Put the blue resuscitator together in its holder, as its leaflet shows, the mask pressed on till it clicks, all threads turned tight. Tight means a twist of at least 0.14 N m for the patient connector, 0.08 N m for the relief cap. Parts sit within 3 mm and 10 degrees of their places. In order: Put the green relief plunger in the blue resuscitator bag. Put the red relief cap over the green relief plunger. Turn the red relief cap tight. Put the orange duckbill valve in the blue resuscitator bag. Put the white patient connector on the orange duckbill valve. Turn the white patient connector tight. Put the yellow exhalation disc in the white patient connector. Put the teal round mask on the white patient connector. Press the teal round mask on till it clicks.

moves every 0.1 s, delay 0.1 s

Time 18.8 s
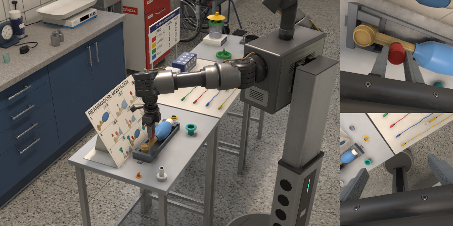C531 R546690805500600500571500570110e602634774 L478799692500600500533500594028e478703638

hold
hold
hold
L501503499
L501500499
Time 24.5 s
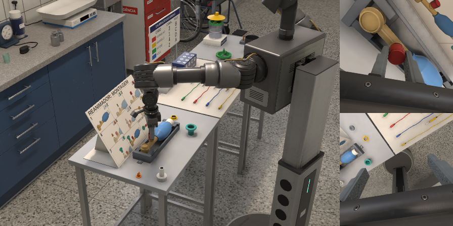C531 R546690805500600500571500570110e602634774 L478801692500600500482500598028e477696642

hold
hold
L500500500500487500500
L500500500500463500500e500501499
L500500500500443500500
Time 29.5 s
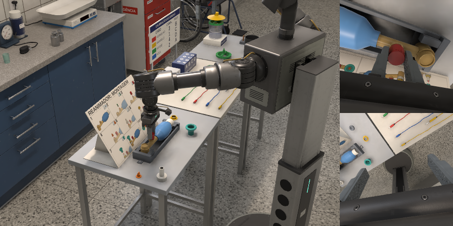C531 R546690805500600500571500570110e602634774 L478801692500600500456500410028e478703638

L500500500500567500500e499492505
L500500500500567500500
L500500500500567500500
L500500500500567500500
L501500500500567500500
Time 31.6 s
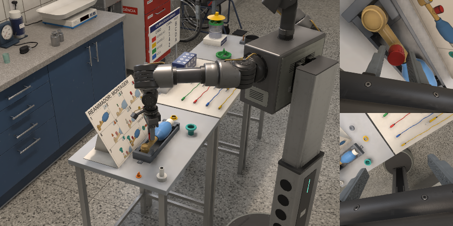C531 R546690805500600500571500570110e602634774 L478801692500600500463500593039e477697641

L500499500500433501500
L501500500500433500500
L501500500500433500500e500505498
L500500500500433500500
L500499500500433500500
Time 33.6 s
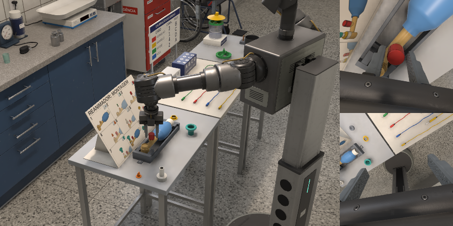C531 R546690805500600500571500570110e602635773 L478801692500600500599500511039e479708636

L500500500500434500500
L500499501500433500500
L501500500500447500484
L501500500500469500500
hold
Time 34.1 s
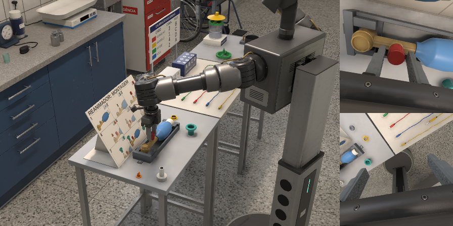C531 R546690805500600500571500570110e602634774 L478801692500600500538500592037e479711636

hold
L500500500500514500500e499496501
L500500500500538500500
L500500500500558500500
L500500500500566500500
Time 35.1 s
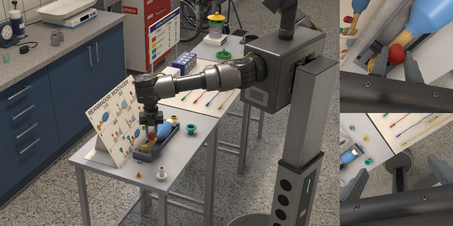C531 R546690805500600500571500570110e602634774 L478801692500600500600500497028e479708636

L500500500500567500500
L500500500500567500500
L500500500500568500500e499494503
L500500500500568500500
L500500500500568500500
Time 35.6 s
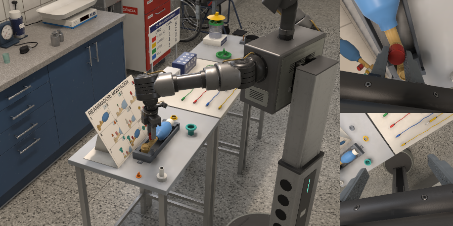C531 R546690805500600500571500570110e602634774 L478802692500600500542500409028e478705637

L500500500500566500500
L500500500500567500500e499492504
L500500500500568500500
L500500500500567500500
L501500500500567500500
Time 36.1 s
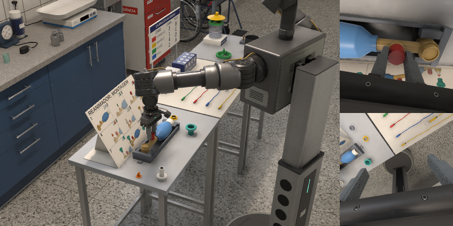C531 R546690805500600500571500570110e602634773 L478802692500600500436500423028e478702639

L501500500500567500500
L500500500500567500500e499492505
L500500500500567500500
L500500500500567500500
L500500500500568500500
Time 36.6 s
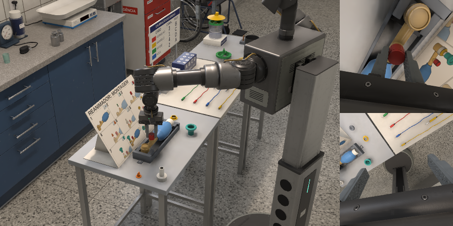C531 R546690805500600500571500570110e602635773 L478802692500600500403500523028e477699641

L500500500500567500500e500494505
L500500500500567500500
L500500500500553500500
L500500500500530500500
hold
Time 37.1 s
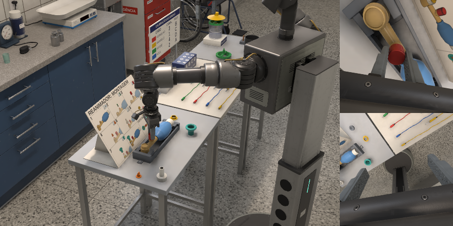C531 R546690805500600500571500570110e602634774 L478802692500600500473500596028e477697642

hold
hold
L501500500500500500511
hold
hold
hold
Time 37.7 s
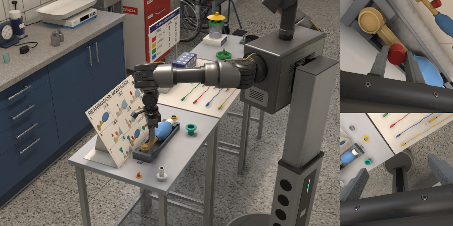C531 R546690805500600500571500570110e602634774 L478802692500600500482500598038e477697642

L500500500
hold
L500500500500487500500
L500500500500464500500e500501499
L500500500500444500500
L500499500500435500500
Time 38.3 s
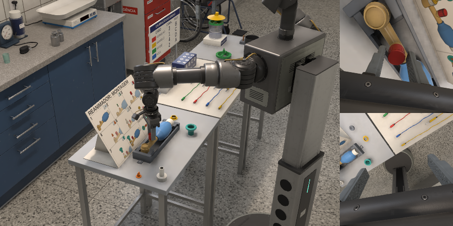C531 R546690805500600500571500570110e602634774 L478802692500600500455500589039e477697642

L500499500500433500500
L500500500500434500500
L500500500500434500500e500505498
L500500500500434500500
L500499501500434501500
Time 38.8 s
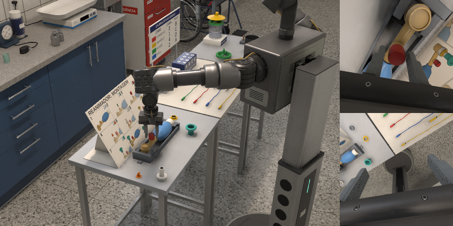C531 R546690805500600500571500570110e602634774 L478802692500600500400500501039e478700640

L501500500500433500500
L501500500500447500484
L500500499500470500500
L500500500
Le500498501
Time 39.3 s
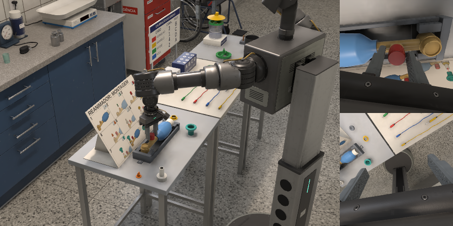C531 R546690805500600500571500570110e602634774 L478802692500600500431500428039e478703639

L501500501500500500500
hold
hold
hold
L500500500500513500500
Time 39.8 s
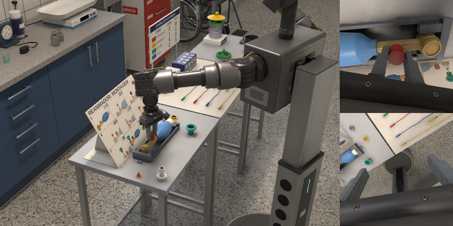C531 R546690805500600500571500570110e602634774 L478802692500600500431500428028e478703639

L500500500500537500500
L500500500500557500500e499493504
L500500500500566500500
L500500500500567500500
L500500500500567500500
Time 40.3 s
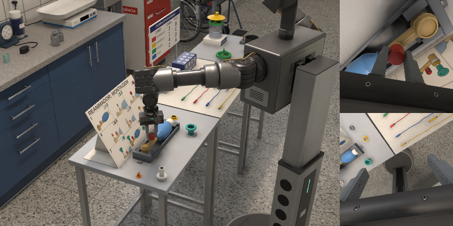C531 R546690805500600500571500570110e602634774 L478802692500600500400500493028e478701640

L500500500500567500500e499493505
L500501499500567500500
L500500499500554500500
L500500500500531500500
L501500500
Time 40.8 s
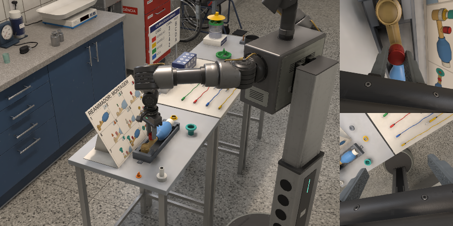C531 R546690805500600500571500570110e602634774 L478802692500600500440500580029e477698641

hold
hold
hold
L501500500500500500511
hold
hold
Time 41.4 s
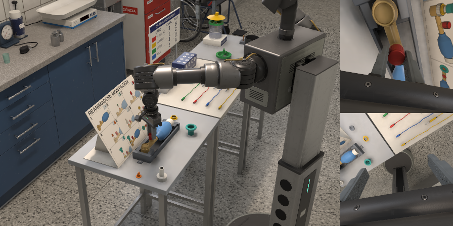C531 R546690805500600500571500570110e602634774 L478802692500600500443500582029e477698641

L500500500
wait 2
L500491500
L500481499
L498471494
L497471485500498500493
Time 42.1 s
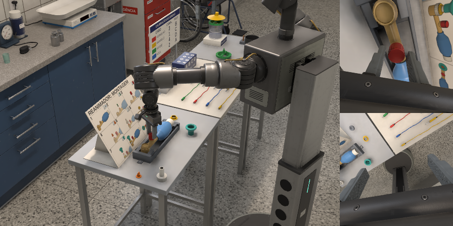C531 R546690805500600500571500570110e602634774 L478799692500600500444500583039e477696640

L493484471500488500500
L490502458500476500500e507500460
L488515450500461500500
L487519449500450500500
L488520450500444500500
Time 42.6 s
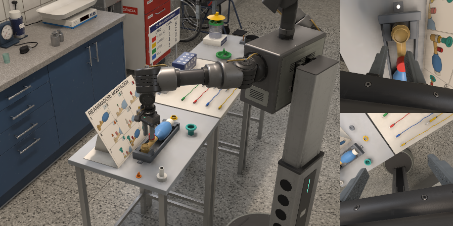C531 R546690805500600500571500570110e602634774 L475794677500600500423500564032e480694625

L488519451500443500500
L488519451500443500500
L488518451500443500500
L489517455500443500500
L491515461500445500500
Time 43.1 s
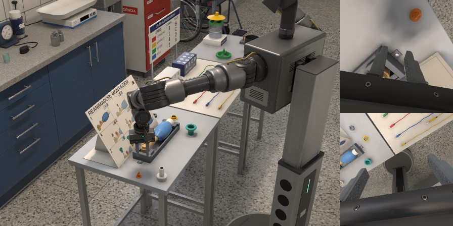C531 R546690805500600500571500570110e602634774 L469804653500600500403500475032e487700606

L493512469500453500500
L495508476499463500500
L497504487500479500500
hold
hold
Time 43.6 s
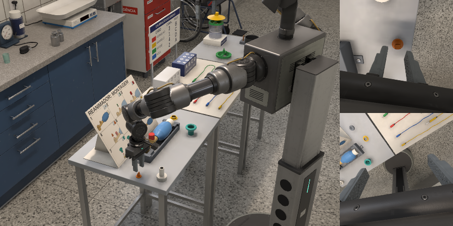C531 R546690805500600500571500570110e602634774 L465809639500600500443500418032e492702599

hold
hold
L500506500
L500513500
L500519500
L499519500499500500489
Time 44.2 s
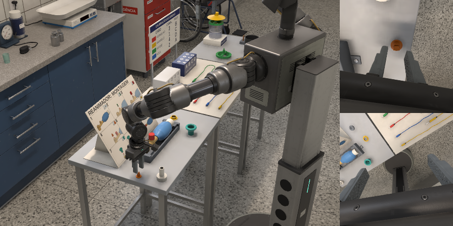C531 R546690805500600500571500570110e602634774 L465811639500600500443501418032e491703599

L500515500
L500510501
L501505500
L500502500
hold
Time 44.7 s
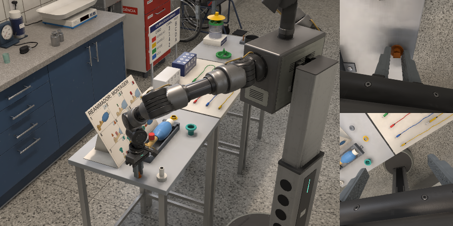C531 R546690805500600500571500570110e602634774 L465818639500600500443500418021e490705603

L500500500500500500489
hold
hold
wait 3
L500494501
L501488503
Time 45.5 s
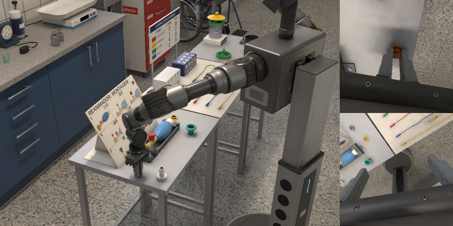C531 R546690805500600500571500570110e602634774 L465818639500600500443500418014e490705603

L502482510
L504479518500501500500
L505476530500502500500
L506473539500503500500
L506472544500503500500
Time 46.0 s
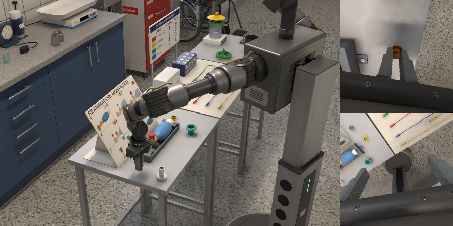C531 R546690805500600500571500570110e602634774 L466810645500600500442500418014e489703603

L507472544
L507473544500502500500e486490528
L508474543500503500500
L507482541
L506492536500502499500
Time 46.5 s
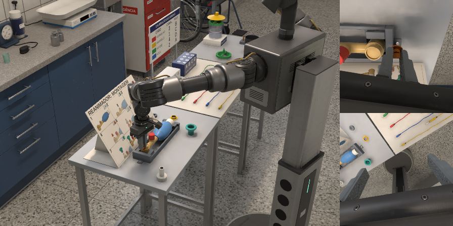C531 R546690805500600500571500570110e602634774 L469797666499600500439500421014e484699615

L504505525500502499500
L502513513500502500500
L501512504
hold
hold
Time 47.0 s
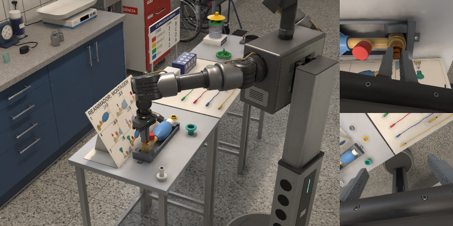C531 R546690805500600500571500570110e602634774 L471798677500600500437500423014e480700625

hold
hold
hold
L499505500
L499509500
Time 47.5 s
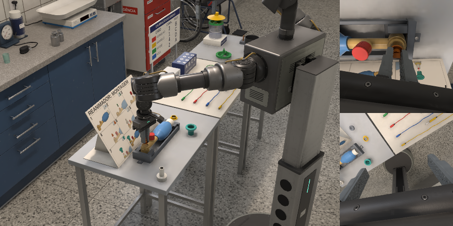C531 R546690805500600500571500570110e602634774 L471798677500600500437500423014e480700624

L500511500
L500508500
L500506500
L500504500500500500511
hold
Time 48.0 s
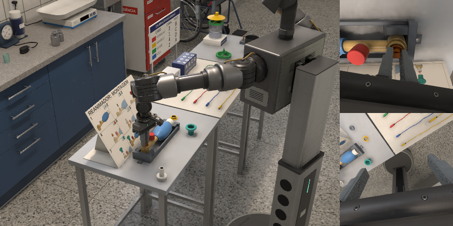C531 R546690805500600500571500570110e602634774 L471802677500600500436500423014e480702626

hold
hold
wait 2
L500492501
L501484499
L503478495
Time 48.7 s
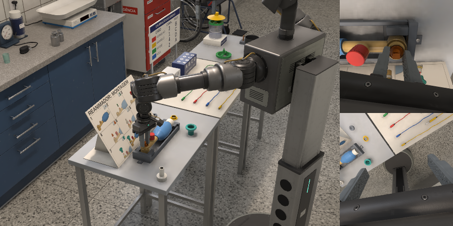C531 R546690805500600500571500570110e602634774 L471802677500600500436500423025e480702626

L507478486500499500537
L512485476500490500500
L517495465500478500500
L520501459500464500500
L521503458500455499500
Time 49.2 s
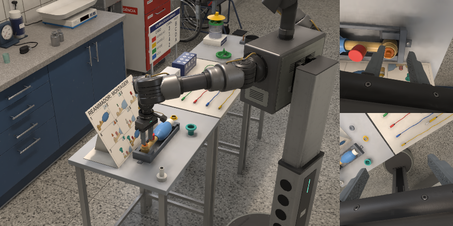C531 R546690805500600500571500570110e602634774 L475794669499600500447500415049e483699615

L520502459500451499500
L520502459500449499500
L520502460500449500500
L520503460500448500500
L518505463500449500500
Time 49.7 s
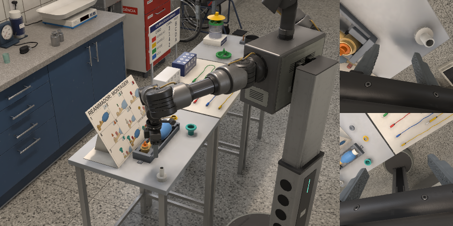C531 R546690805500600500571500570110e602634774 L484795649500600500523500403062e494700595

L516507468499450500500
L512509477499457500500
L507510486500467500500
L503508493500481499500
hold
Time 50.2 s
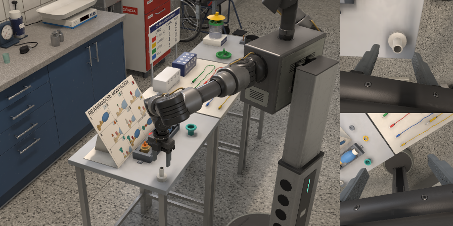C531 R546690805500600500571500570110e602634774 L491799636500600500583500445062e503700584

hold
hold
L501508500
L501517500
L500528500
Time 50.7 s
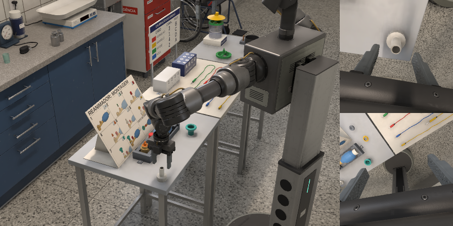C531 R546690805500600500571500570110e602634774 L491802635500600500587500451062e503700584

L499532500
L499532500
L500528499500500501491
L501520499
L501513500
